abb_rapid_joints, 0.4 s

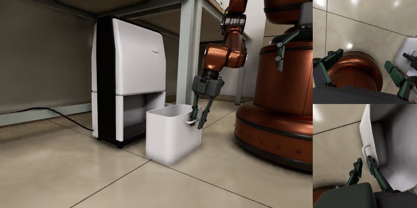R joints 2 11 -17 83 -5 -67 24, 360 -334 144, 0 -19 -98, -2 -98 19, 22. L joints 5 -5 -48 108 -14 -102 45, 353 -9 351, 0 0 -100, 0 -100 0, 138. Torso joints 121. Camera 1029 -54 335, -80 -58 -17, -59 81 3
T_ROB_R: MoveAbsJ [1.5,11.3,-17.5,82.8,-5.2,-67.3,23.9], vmax, fine, tool0;
T_ROB_R: g_MoveTo 21.6;
T_ROB_L: MoveAbsJ [5.4,-4.8,-47.5,108.0,-13.6,-102.4,44.9], vmax, fine, tool0;
T_ROB_L: g_MoveTo 138.0;
Set_torso [121.0];

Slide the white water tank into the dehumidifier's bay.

T_ROB_R: MoveAbsJ [1.5,10.6,-18.1,83.4,-8.1,-69.1,25.3], vmax, fine, tool0;
T_ROB_R: g_MoveTo 21.0;
